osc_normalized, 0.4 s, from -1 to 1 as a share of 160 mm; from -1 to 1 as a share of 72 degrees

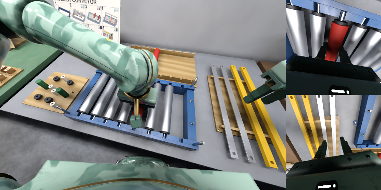R 364 -334 156, -1 0 -100, 0 100 0, 43. L 368 24 65, 12 -2 -99, 18 98 0, 37. Base. Head 3 57. Camera 204 3 403, 54 3 -84, 5 -100 0

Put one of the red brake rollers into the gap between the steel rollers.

[0.000, 0.000, 0.000, 0.000, 0.000, 0.000, 0.21, 0.000, -0.003, -0.064, -0.005, -0.011, 0.000, 0.50, 0.000, 0.000, 0.000, 0.000, 0.000]
